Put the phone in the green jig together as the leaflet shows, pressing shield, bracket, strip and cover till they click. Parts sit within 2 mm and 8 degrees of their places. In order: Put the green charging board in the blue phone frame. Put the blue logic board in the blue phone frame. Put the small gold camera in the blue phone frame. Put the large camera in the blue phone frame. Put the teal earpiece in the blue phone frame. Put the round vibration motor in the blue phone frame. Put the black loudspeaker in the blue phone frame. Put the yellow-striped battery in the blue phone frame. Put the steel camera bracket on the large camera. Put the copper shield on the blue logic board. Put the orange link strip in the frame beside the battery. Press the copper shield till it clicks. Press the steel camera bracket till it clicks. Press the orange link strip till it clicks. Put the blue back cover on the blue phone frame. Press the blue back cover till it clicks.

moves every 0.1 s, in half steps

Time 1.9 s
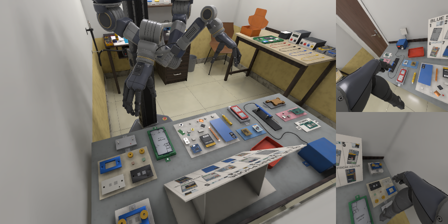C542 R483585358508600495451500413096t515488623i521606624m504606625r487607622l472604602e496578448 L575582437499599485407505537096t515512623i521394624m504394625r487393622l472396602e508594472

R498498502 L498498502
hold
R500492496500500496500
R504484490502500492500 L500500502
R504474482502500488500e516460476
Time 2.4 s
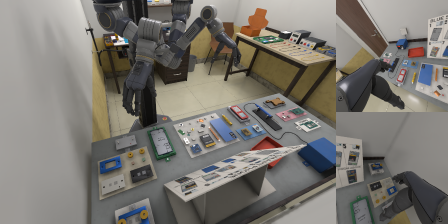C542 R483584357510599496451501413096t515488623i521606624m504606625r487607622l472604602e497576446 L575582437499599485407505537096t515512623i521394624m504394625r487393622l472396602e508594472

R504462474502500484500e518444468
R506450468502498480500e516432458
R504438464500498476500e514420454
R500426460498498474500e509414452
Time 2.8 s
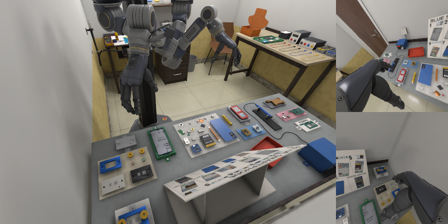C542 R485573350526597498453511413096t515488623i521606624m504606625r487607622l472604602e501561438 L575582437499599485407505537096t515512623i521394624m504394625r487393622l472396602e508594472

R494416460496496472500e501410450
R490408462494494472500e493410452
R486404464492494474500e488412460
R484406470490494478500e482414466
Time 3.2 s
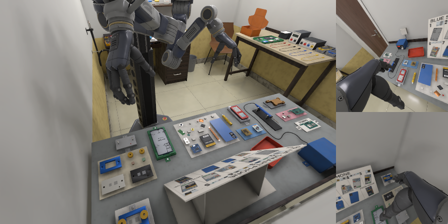C542 R484553340545589496459517410096t515488623i521606624m504606625r487607622l472604602e500540428 L575582437499599485407505537096t515512623i521394624m504394625r487393622l472396602e508594472

R482414476490496482500e482428476
R482424482490496484500e480442478
R484442490490496488500e484456486
R490462496494498492500
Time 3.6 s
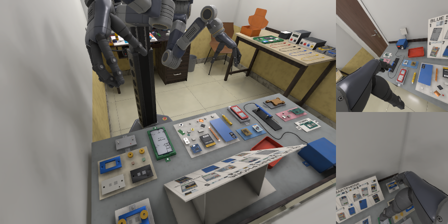C542 R481536335556583492464515408096t515488623i521606624m504606625r487607622l472604602e496526423 L575582437499599485407505537096t515512623i521394624m504394625r487393622l472396602e508594472

R496480498
hold
hold
hold
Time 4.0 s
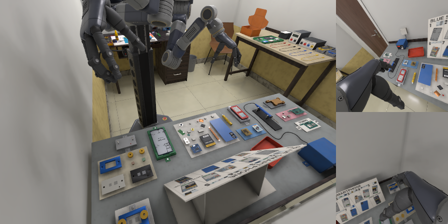C542 R481534335557582492465515408096t515488623i521606624m504606625r487607622l472604602e495525422 L575582437499599485407505537096t515512623i521394624m504394625r487393622l472396602e508594472

hold
hold
R498498504
R498498506
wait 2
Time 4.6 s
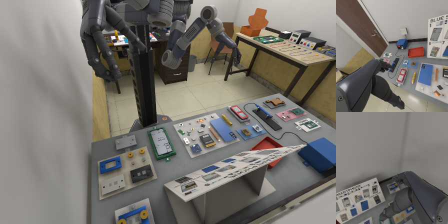C542 R481534335557582492465515408096t515488623i521606624m504606625r487607622l472604602e495525423 L575582437499599485407505537096t515512623i521394624m504394625r487393622l472396602e508594472

hold
B503500495
B511499481
B522497464
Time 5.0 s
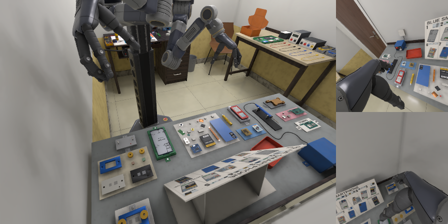C542 R475533334557582489461515409096t515488623i521606624m504606625r487607622l472604602e494525420 L573582431499599484409505541096t515512623i521394624m504394625r487393622l472396602e508594469

R500504494500500500500 B531495451
B535494445
B533494447
B526496458
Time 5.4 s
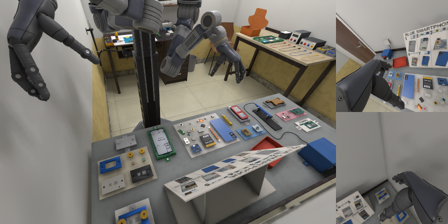C542 R453535317554582481447515417096t515488623i521606624m504606625r487607622l472604602e485525404 L565583398496599486417504555096t515512623i521394624m504394625r487393622l472396602e506594449

B514498476
hold
hold
hold
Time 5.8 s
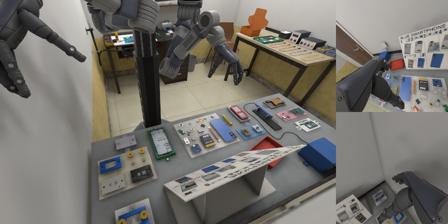C542 R448533320554582478445515418096t515488623i521606624m504606625r487607622l472604602e482525400 L562582397496599485418505557096t515512623i521394624m504394625r487393622l472396602e505594445

hold
hold
hold
hold
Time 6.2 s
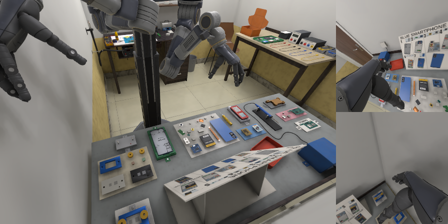C542 R448534317553582479445515418096t515488623i521606624m504606625r487607622l472604602e482525400 L563582395496599486418505557096t515512623i521394624m504394625r487393622l472396602e505594445

hold
hold
hold
R500504500 L500504500
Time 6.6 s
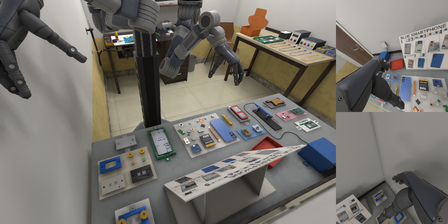C542 R448534318554582479445515418096t515488623i521606624m504606625r487607622l472604602e482525400 L563582396496599485418505557096t515512623i521394624m504394625r487393622l472396602e505594445

R500518500e498518498 L500516500e500516498
R500532502e498534498 L500532502e500532496
R500538504e498542498 L500540502e500542496
R500534504e498540498 L500536502e502538496
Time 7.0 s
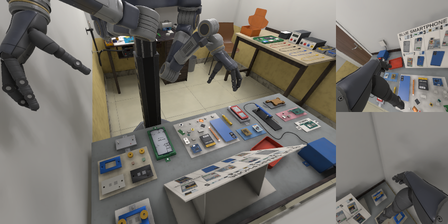C542 R448541318554582479445515418096t515488623i521606624m504606625r487607622l472604602e482531400 L563590396496599486418505557096t515512623i521394624m504394625r487393622l472396602e505600445

R500526504e498530498 L500526504e502528498
Le500512498
hold
hold
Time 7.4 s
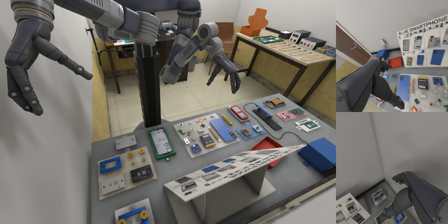C542 R448544318554582479445515418096t515488623i521606624m504606625r487607622l472604602e482535400 L563592396496599485418505557096t515512623i521394624m504394625r487393622l472396602e505604444

hold
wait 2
Li499500500m500508500r500502501
L500500502i497500500m500530494r500525500l501510505
Li495500500m501553474r501555484l504540505
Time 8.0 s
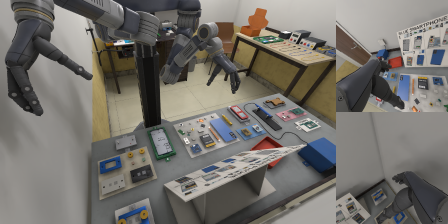C542 R448544318554582479445515418096t515488623i521606624m504606625r487607622l472604602e482535400 L563592396496599485418505557096t515512623i521394624m504398625r487394622l472396602e505604445

Li495500500m502552453r502560458l507562484
Lm502532456r502540445l506553458
Lr501514460l504527455
Lr501502483l500505472
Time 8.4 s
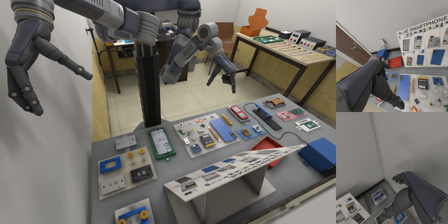C542 R448544318554582479445515418096t515488623i521606624m504606625r487607622l472604602e482535400 L563592396496599485418505557072t515512623i515395624m506456577r489460570l479462571e505604445

Lr501500496l500500492
Ll501500498
L500498502500502500500r500500499l501500498
L502500496500508496500
